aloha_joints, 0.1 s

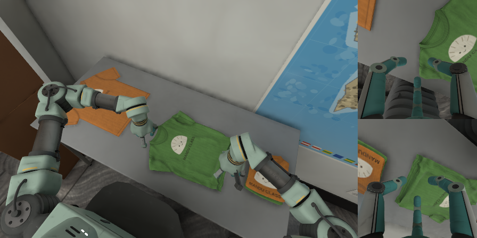R joints 98 47 -94 113 -120 109 122, 455 -222 141, 0 0 -100, 1 100 0, 53, tips 0 -34 147, 29 17 147, -30 17 147. L joints 95 39 -94 114 -120 105 12, 445 158 119, 0 0 -100, 86 -50 0, 52, tips 0 34 146, 30 -17 147, -30 -17 147. Torso joints 259. Base. Camera 160 -128 888, 49 21 -85, 43 -90 3
[1.662, 0.672, -1.648, 1.998, -2.096, 1.838, 0.214, 0.37, 0.000, 0.034, 0.146, 0.030, -0.017, 0.147, -0.030, -0.017, 0.147, 1.709, 0.817, -1.643, 1.972, -2.088, 1.899, 2.122, 0.37, 0.000, -0.034, 0.147, 0.029, 0.017, 0.147, -0.030, 0.017, 0.147, 0.259, 0.000, 0.000, 0.000]

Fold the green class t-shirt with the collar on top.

[1.652, 0.669, -1.650, 1.998, -2.103, 1.831, 0.221, 0.37, 0.000, 0.035, 0.147, 0.030, -0.017, 0.147, -0.030, -0.017, 0.147, 1.698, 0.817, -1.647, 1.969, -2.095, 1.888, 2.119, 0.37, 0.000, -0.035, 0.146, 0.030, 0.018, 0.146, -0.030, 0.017, 0.147, 0.259, 0.000, 0.000, 0.000]
